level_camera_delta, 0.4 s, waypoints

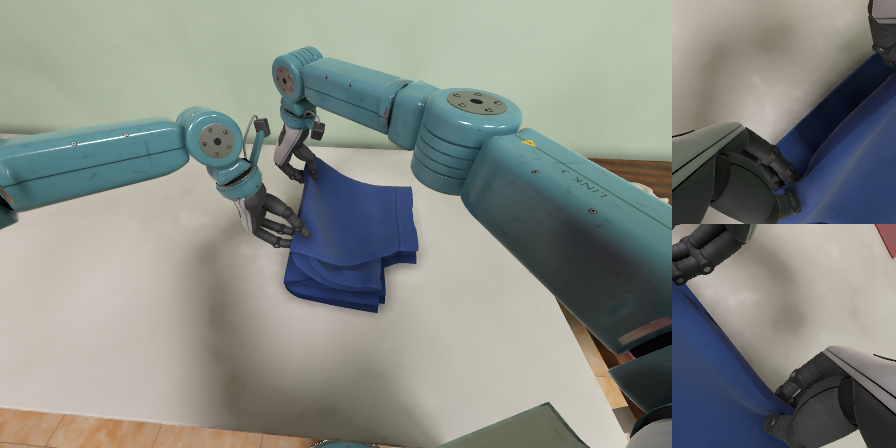R -58 379 490, 47 87 18, -88 47 4, 2, tips 18 40 123, 22 57 125, 3 56 125. L -63 376 313, 81 58 -7, 58 -81 -1, 2, tips 12 -38 124, 24 -53 125, 5 -57 126. Base. Head -16 48. Camera 1293, 0 74 67, 100 0 0

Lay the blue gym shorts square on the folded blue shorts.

R489523501502500502498t501529486i497479490m501490494 L488522501500500502498t507468485i495517491m500512494 B500500500
